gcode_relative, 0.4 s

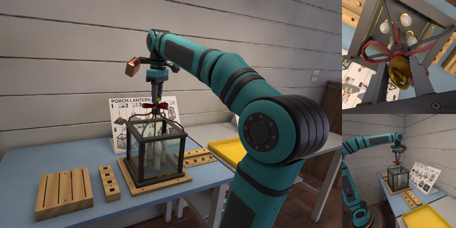R 505 -100 353, 0 0 -100, -43 90 0, 31. Base. Camera -124 402 555, 69 -65 -31, -66 -74 7

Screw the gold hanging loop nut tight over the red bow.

G91 G1 X-0.5 Y0.4 Z-0.2 A0.0 B-0.1 C-46.3 S22.6
